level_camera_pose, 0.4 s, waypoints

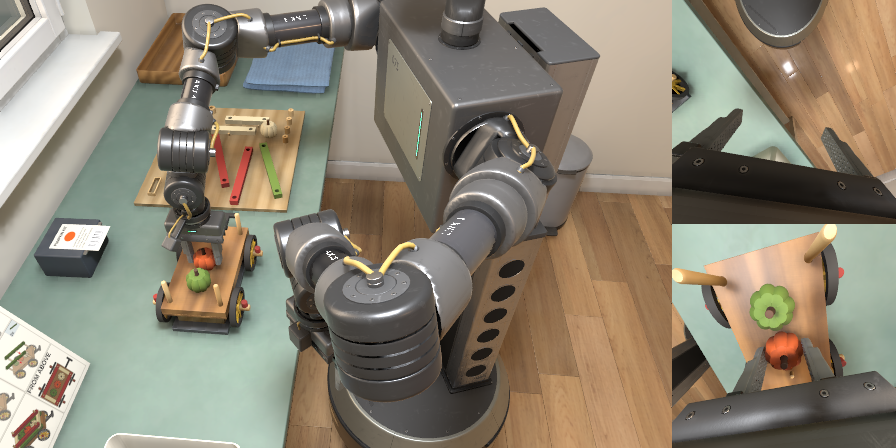R -280 885 759, -1 100 1, -100 -1 9, 48. L -32 821 485, 0 100 0, 62 0 -79, 110. Base. Camera 1761, 0 72 69, 100 0 0
R430721440499600501400499509048 L492705371500600500562500421110 B500500500

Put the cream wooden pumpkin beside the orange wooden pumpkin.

R430721440499600501400499509062
